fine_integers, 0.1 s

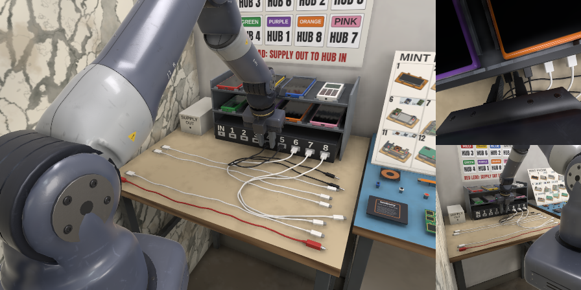R 618 -267 37, 27 -12 -95, -42 -91 0, 24. Base. Camera -161 -203 471, 87 10 -49, 7 -100 -7
61760,-26705,3679,29721,-6579,4567,2373,0,0,0

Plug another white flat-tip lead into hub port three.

61265,-26514,4665,29695,-6425,4635,2973,-6,4,0
